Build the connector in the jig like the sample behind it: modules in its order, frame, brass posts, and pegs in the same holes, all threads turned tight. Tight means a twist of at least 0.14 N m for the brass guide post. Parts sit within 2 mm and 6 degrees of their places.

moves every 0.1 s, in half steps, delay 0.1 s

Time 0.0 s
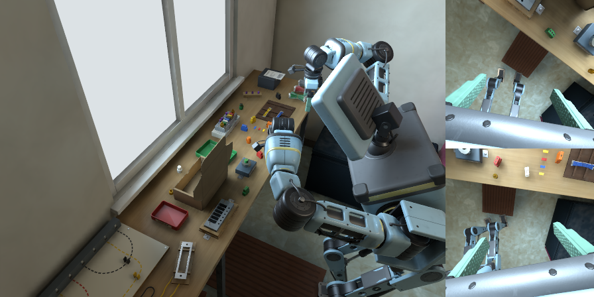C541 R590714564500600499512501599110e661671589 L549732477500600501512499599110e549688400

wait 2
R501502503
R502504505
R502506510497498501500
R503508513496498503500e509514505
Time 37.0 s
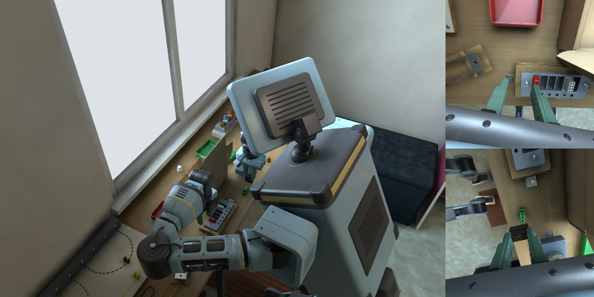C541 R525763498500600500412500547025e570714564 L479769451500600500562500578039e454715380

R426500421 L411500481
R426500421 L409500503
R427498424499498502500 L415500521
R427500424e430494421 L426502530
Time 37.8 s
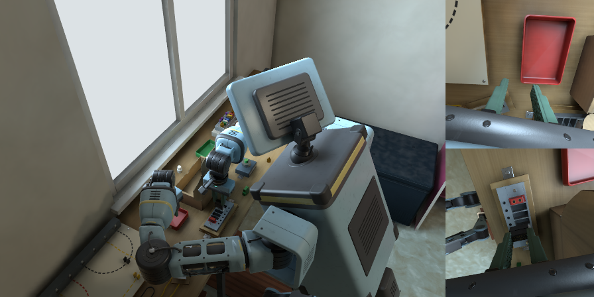C541 R495765466500600500411500546025e536714533 L448769453501600500561500579039e454714376

R494532495
R498512499
hold
hold
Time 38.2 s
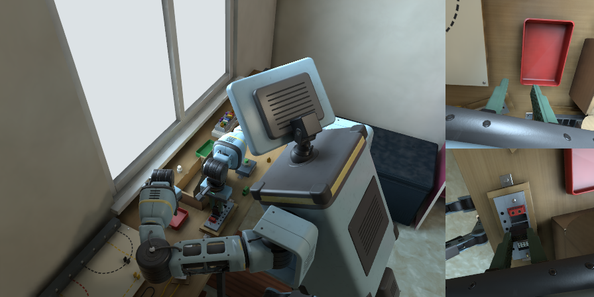C541 R493771464499600500411500546025e535717530 L448769453500600500561500579039e454714376

R501510503
R502520505
R500518504
R499510502
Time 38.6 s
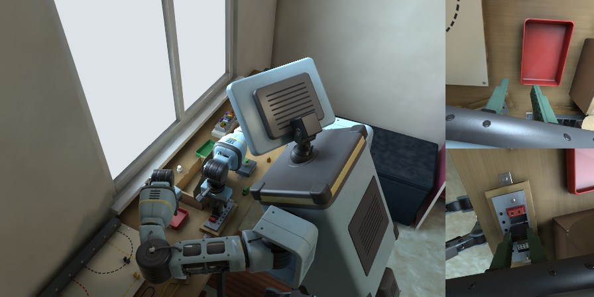C541 R493773465499600500411500546025e535718531 L448769453500600500561500579039e454714376

R500510500
R500514500
R500518500
R500520500
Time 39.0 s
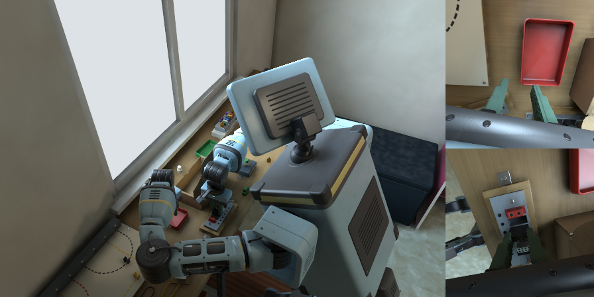C541 R493776465499600499411500546025e535720531 L448769453500600500561500579039e454714376

R500518500
R502514501
R502508501
hold
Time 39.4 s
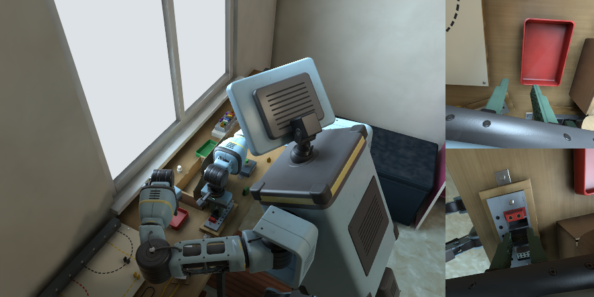C541 R493779465499600499411499546025e535722530 L448769453500600500561500579039e454714376

hold
R500506500501500498510
R500506500501500498508
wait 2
R502484501500502500500
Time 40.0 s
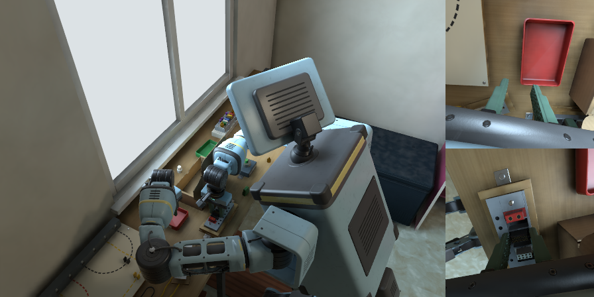C541 R493780465500600500411500546033e535722530 L448769453500600500561500579039e454714376

R503460504500506500500
R514448521499514502500e509468522 L510490498
R533454549499522502500e528472550 L527472496
R548468572500528500500e547484571 L547454492
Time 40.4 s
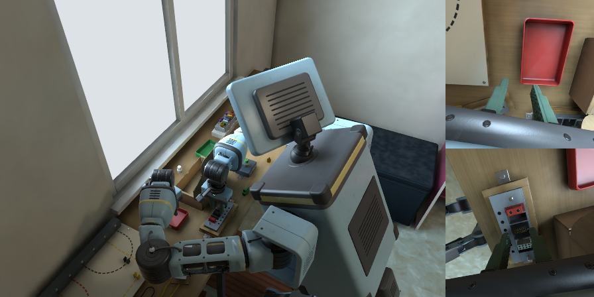C541 R494773466499600500414500551033e536719533 L449768453500600500561500579039e454713376

R557486586500530500500e561494578 L562440489
R558496588500530500503e570498579 L576450487
R559498587501530498500e574498574 L588476487
R558498588499530497500 L596500493
